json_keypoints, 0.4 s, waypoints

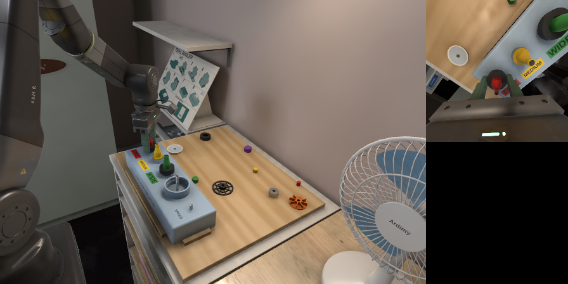R 448 258 980, 0 0 -100, -68 -73 0, 43. Base. Camera 200 -486 1464, 48 71 -52, 85 -53 5
{"arm": {"points": [448.2, 258.4, 1100.3, 469.5, 281.1, 980.2, 427.0, 235.1, 980.3]}, "base": [0.0, 0.0, 0.000]}

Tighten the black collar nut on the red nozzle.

{"arm": {"points": [448.9, 258.4, 1100.5, 474.5, 284.5, 980.4, 423.1, 231.7, 980.6]}, "base": [0.0, 0.1, 0.000]}
